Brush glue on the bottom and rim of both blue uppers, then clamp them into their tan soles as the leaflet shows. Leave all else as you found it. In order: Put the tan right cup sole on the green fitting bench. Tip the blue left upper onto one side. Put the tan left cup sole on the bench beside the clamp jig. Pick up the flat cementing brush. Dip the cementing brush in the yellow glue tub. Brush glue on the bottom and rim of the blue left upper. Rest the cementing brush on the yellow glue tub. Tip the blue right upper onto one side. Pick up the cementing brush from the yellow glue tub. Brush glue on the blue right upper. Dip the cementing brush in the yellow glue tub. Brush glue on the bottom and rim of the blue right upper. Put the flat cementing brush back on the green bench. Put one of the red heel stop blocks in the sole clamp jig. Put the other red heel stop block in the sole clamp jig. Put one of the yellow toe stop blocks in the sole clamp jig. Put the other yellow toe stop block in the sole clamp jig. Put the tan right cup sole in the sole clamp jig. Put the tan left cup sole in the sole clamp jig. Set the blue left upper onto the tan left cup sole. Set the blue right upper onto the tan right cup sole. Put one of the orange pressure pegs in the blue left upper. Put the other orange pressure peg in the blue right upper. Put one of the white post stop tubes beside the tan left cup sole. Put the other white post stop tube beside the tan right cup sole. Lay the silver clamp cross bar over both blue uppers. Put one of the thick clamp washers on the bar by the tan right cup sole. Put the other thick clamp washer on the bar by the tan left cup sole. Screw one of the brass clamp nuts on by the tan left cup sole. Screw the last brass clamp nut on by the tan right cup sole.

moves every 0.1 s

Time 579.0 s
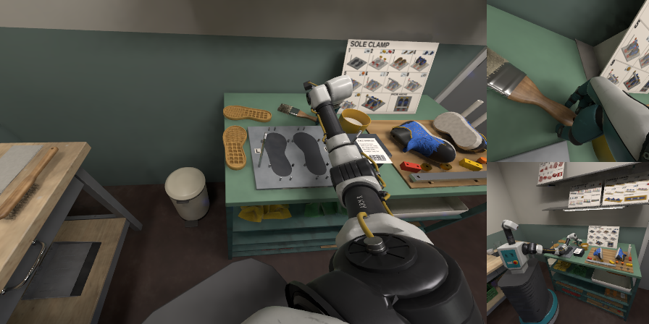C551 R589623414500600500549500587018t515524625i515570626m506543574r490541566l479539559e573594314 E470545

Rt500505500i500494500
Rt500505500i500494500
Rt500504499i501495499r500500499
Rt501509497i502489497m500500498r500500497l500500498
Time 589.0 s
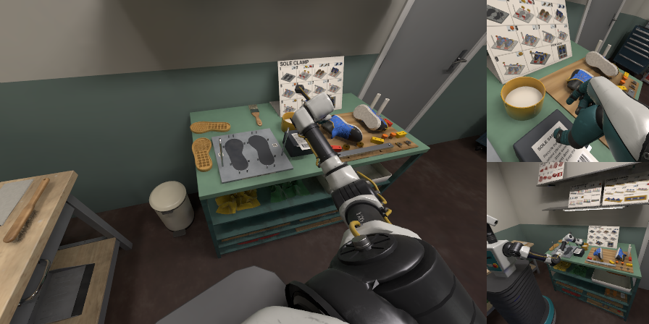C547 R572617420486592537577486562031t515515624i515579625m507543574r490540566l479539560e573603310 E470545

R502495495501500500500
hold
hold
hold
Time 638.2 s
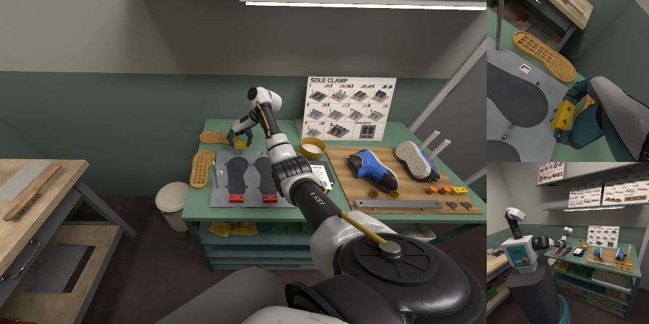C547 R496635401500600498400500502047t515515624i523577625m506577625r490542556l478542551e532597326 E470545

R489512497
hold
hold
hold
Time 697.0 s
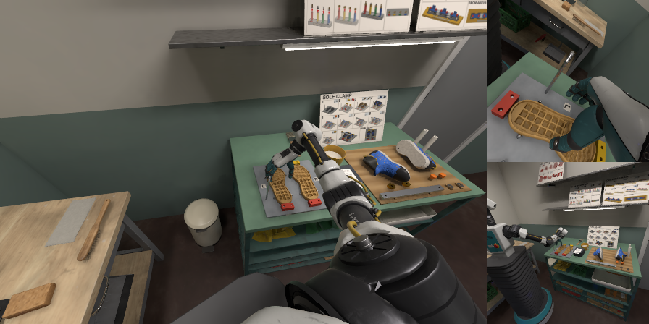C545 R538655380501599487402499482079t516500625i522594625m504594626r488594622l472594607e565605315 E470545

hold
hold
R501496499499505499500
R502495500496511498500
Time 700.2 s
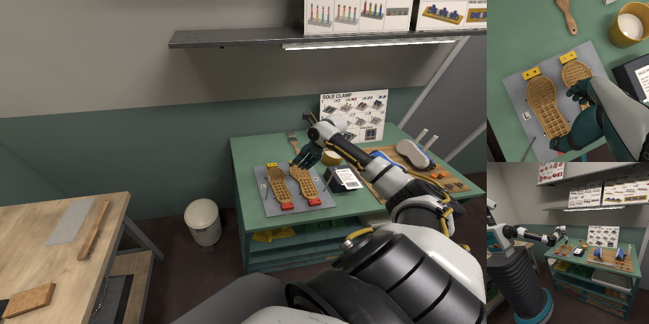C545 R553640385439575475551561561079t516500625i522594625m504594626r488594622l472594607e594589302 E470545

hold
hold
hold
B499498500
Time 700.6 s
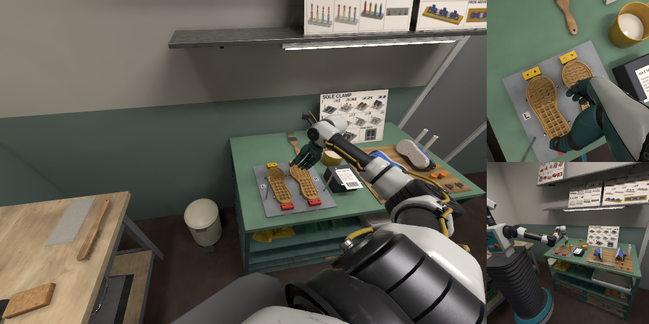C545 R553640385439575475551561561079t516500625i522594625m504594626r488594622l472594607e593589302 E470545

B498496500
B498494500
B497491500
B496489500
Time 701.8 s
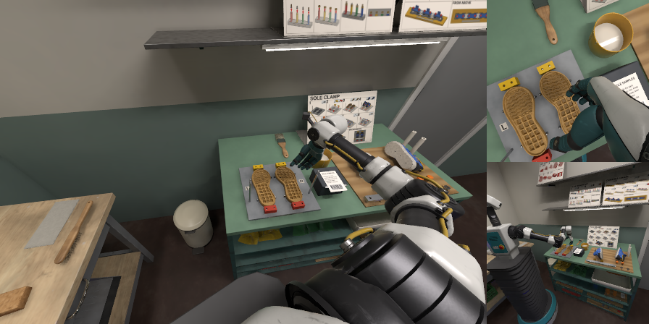C545 R554640385439575475551561561079t516500625i522594625m504594626r488594622l472594607e592589302 E470545

B490473500
B489471500
B488470501
B488468501
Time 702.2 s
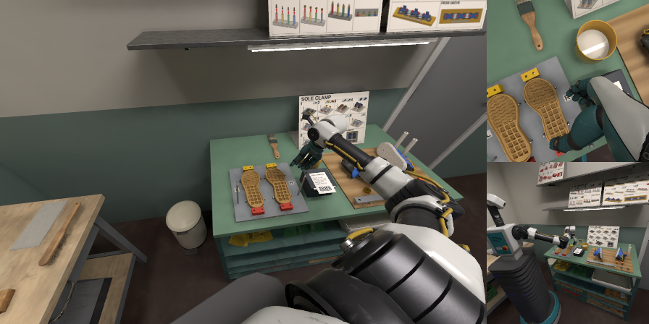C545 R553640385439575475551561561079t516500625i522594625m504594626r488594622l472594607e592589302 E470545

B487466501
B487466501
B487465501
R499498499 B486463501
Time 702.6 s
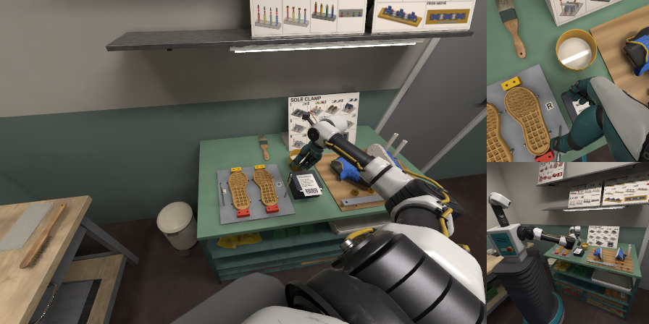C545 R553640386439575475551561561079t516500625i522594625m504594626r488594622l472594607e591589302 E470545

B485462501
B485461501
B485461500
B485460500
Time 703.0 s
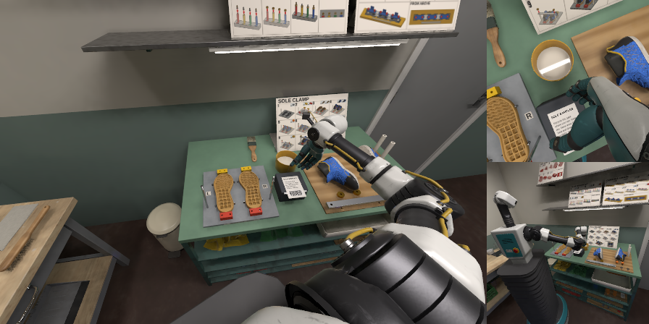C545 R553640386439575475551561561079t516500625i522594625m504594626r488594622l472594607e591589302 E470545

B485459501
B484459501
B484459501
B484459501
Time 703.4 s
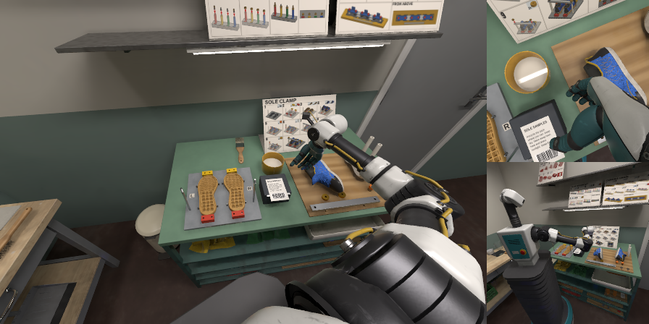C545 R553640386439575475551561561079t516500625i522594625m504594626r488594622l472594607e591589302 E470545

B484459501
B485459501
B485459501
B484459501
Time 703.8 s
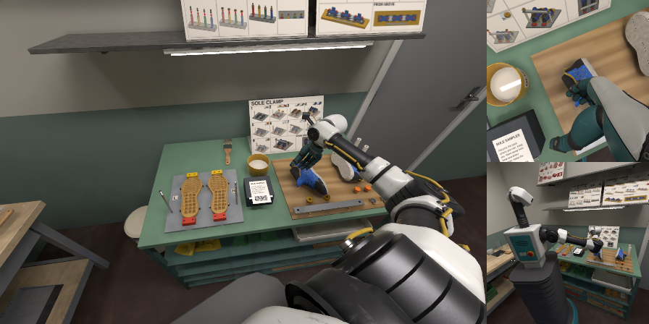C545 R553640385439575475551561561079t516500625i522594625m504594626r488594622l472594607e591589302 E470545

B484459501
B485459501
B485460501
B485461501
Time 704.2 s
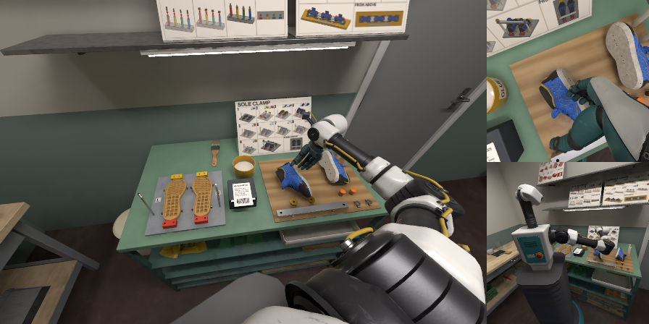C545 R553640385439575475551561561079t516500625i522594625m504594626r488594622l472594607e591589302 E470545

B485462501
B486462501
B486463501
B486465501
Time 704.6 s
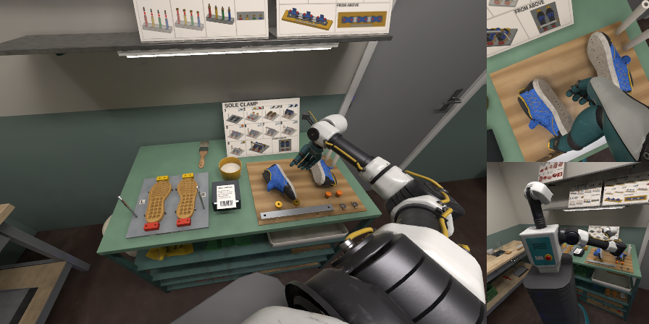C545 R553640385439575475551561561079t516500625i522594625m504594626r488594622l472594607e591589302 E470545

B487466501
B488467500
B488468500
B488469501
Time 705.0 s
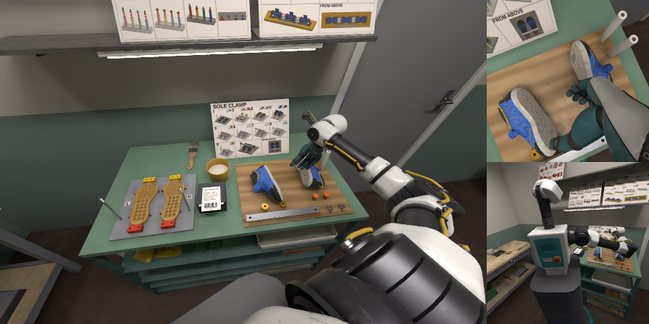C545 R553640385439575475551561561079t516500625i522594625m504594626r488594622l472594607e592589302 E470545

B489471501
B490473501
B490474501
B491476500
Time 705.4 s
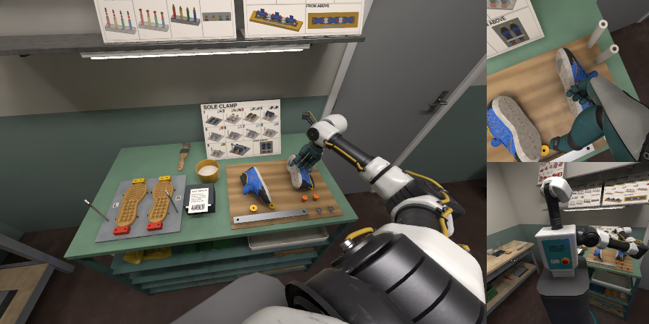C545 R553640385439575475551561561079t516500625i522594625m504594626r488594622l472594607e592589302 E470545

B492478500
B492480500
B493482501
B494483501
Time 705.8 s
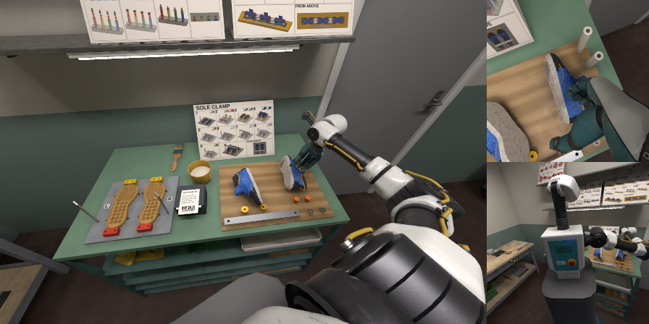C545 R553640385439575475551561561079t516500625i522594625m504594626r488594622l472594607e592589302 E470545

B494485500
B495488500
B496490500
B497492500
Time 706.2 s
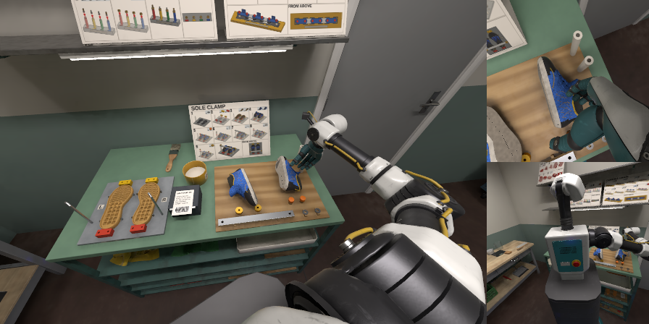C545 R553640385439575475551561561079t516500625i522594625m504594626r488594622l472594607e592589302 E470545

B497493500
hold
B500498500
hold
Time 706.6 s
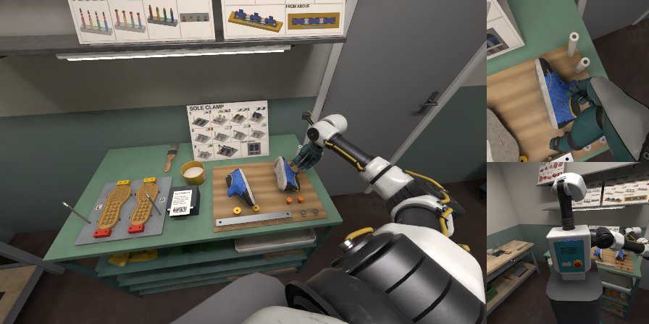C545 R553640385439575475551561561079t516500625i522594625m504594626r488594622l472594607e593589302 E470545

hold
hold
hold
R506501501498504501500t499501500i499498500m500498500r500499500l500497501
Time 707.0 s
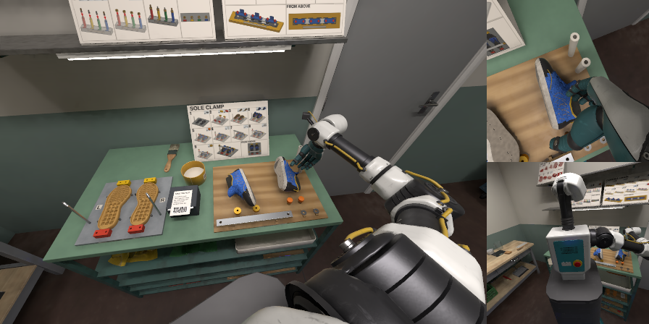C545 R554640386439575475551561560079t516500625i521594625m504594626r488594622l472594607e593589302 E470545

R513505505496509502500t499504500i499495500m500495500r500496500l500495502
R522510510494515504500i500495500l500495502
R527516513492520505500t500504500i500495500m500495500r500496500
R529524513490524507500t500503500i500495500m500496500r500496500l500499500
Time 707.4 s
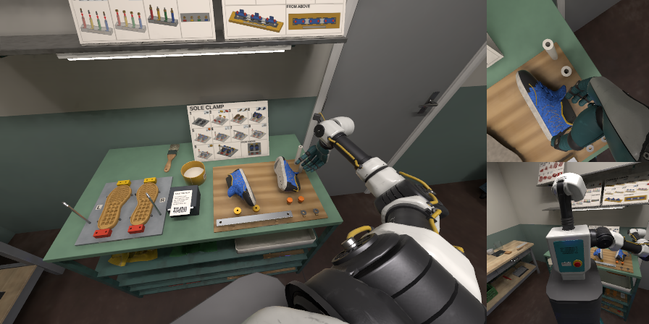C545 R563646391429569484559570540069t515504625i521588625m504588626r488589622l472589609e590592305 E470545

R526531511488526509500t500503500r500496500
R518531504487523508500t500503500i500498500
R509526497488519507500t500503500i500498500m500499500
R504519493490514505500t501509500i500495500m500496499
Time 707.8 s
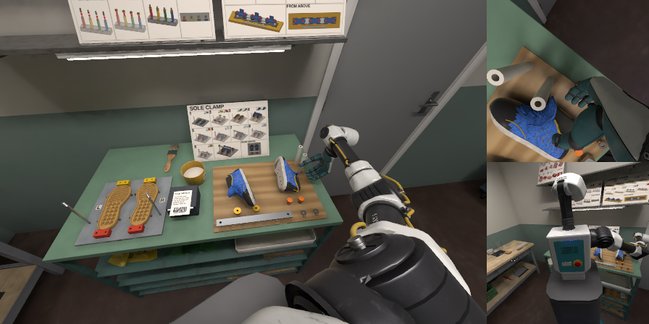C545 R570658393418557497557582508063t515508625i521585625m504586626r488586622l472588609e580598310 E470545

R502512494493509503500t500502500i500499500m500499500
R500505496496505501500t500499500i500502500
Rm500502500
R500498498
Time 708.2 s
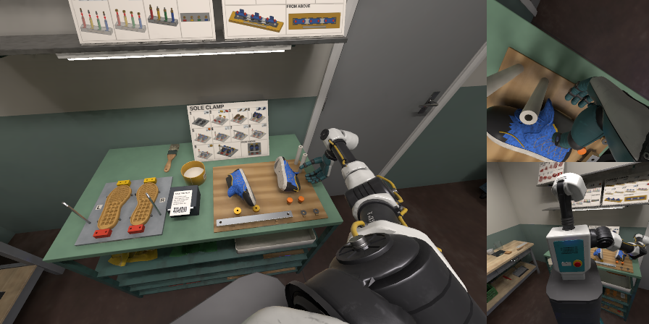C545 R570661392417556499556583500062t515509625i521585625m504585625r488586622l472588609e577599312 E470545

hold
hold
hold
hold
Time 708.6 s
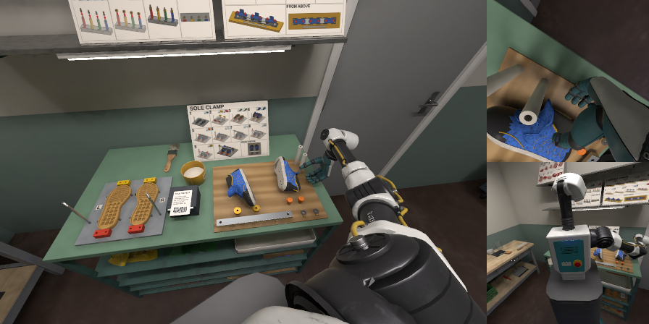C545 R570661392417556499556583500062t515508625i521585625m504586625r488586622l472588609e577599312 E470545

R499497498
hold
hold
hold
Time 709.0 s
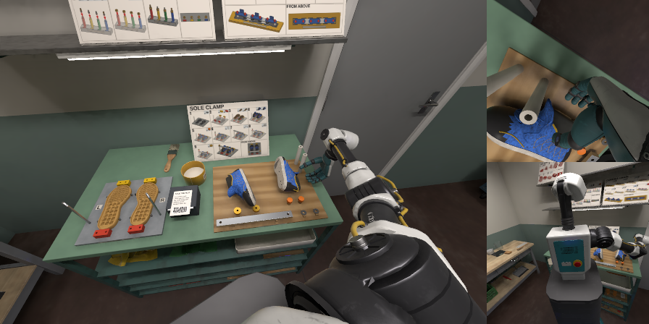C545 R570661392417556499556583500062t515508625i521585625m504586625r488586622l472588609e577599312 E470545

R492504497500500502500
R485509496500501504500
R481510496500501505500
R483507497
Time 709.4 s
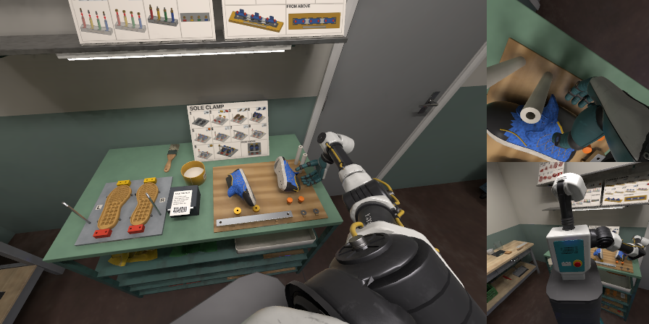C545 R565664391414551499551586500062t515508625i521585625m504586625r488586622l472588609e576601311 E470545

R484504498500500502500
R485501498
R487497498501500501500
R489495498
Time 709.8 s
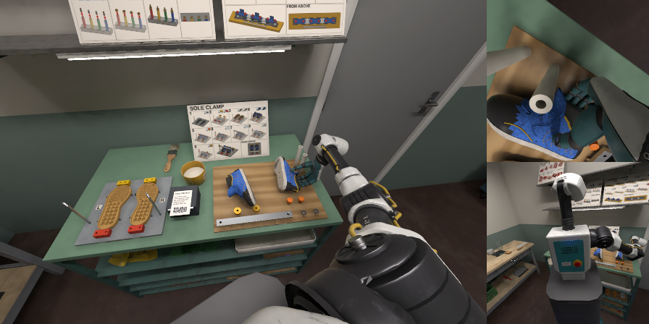C545 R560665391414550500550586500063t515508625i521586625m504586625r488586622l472588609e575603310 E470545

R491492498
R491490498
R493489499
R494490499
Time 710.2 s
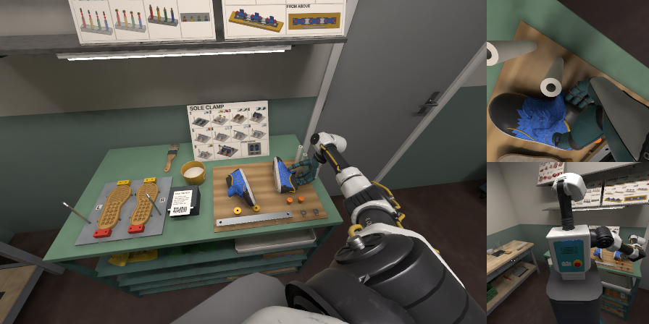C545 R556662391414550500550586500063t515508625i521586625m504586625r488586622l472588609e576603309 E470545

R495493498
hold
Rm500499500
Rm500498500
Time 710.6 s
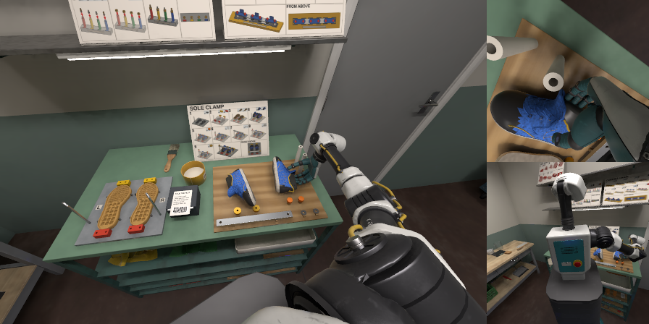C545 R556661391414550500550586500063t515508625i521586625m504587625r488586622l472588609e577603309 E470545

hold
hold
hold
R499498500m501498501
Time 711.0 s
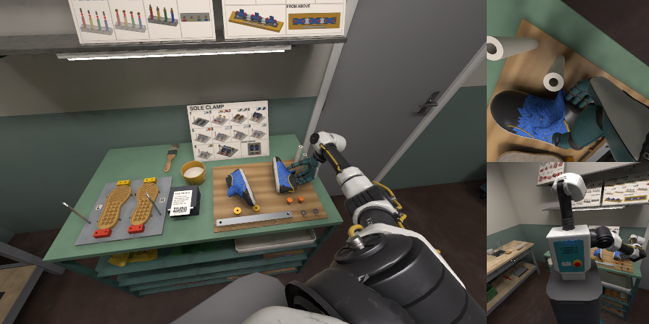C545 R556661391413550500550587500063t515508625i521586625m504586625r488586622l472588609e577603309 E470545

hold
Rm501498500
hold
hold
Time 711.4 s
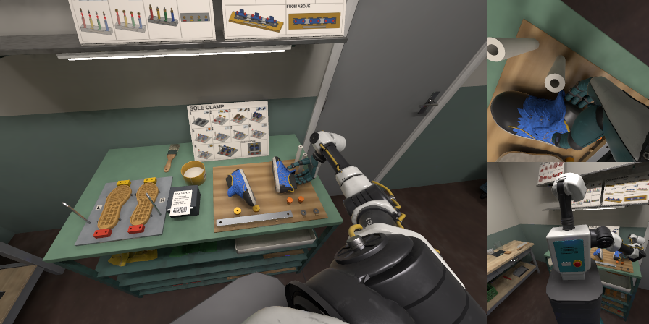C545 R556661391413550500550587500063t515508625i521586625m504586626r488586622l472588609e577603309 E470545

R502503499m500498500
R504508499
R501509498
R495507498m500500499
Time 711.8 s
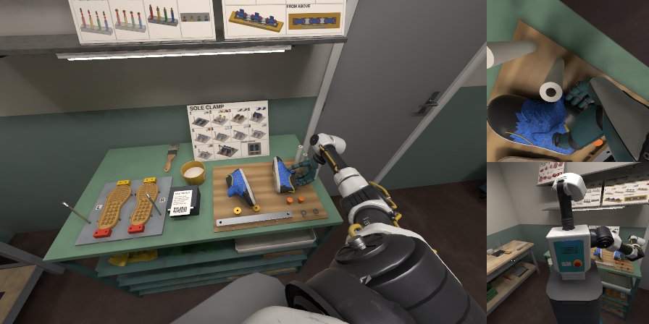C545 R556664392413550500550587501062t515508625i521586625m505584626r488586622l472588609e575603310 E470545

R489504498m500501500
R486500498
R485498498
R486498499
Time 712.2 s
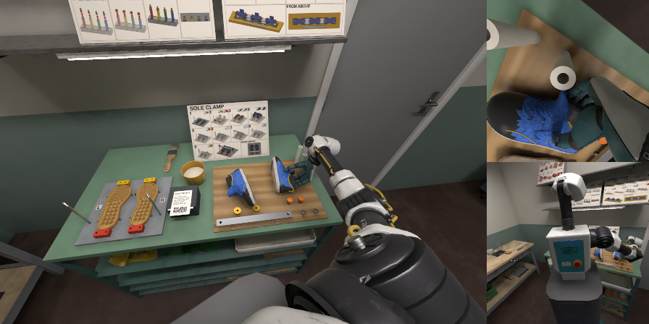C545 R551666391414550500550586501063t515508625i521586625m505585626r488586622l472588609e573605309 E470545

R490498499m499501500
Ri500498500
hold
Ri501498500
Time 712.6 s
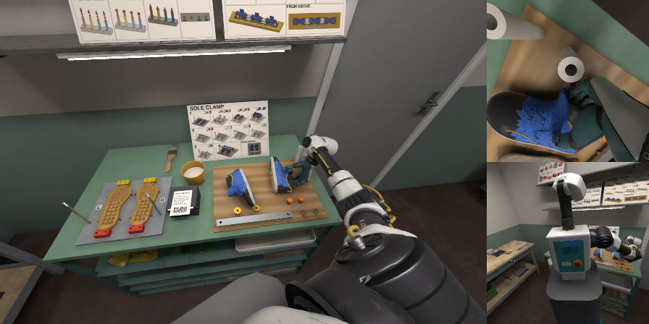C545 R550666391414550500550586500063t515508625i521586625m504585626r488586622l472588609e573606309 E470545

Rm500501499
Rt500504500i500494500m500495500r500495500l500495500
Rm500495500
Rm500495500l500496500
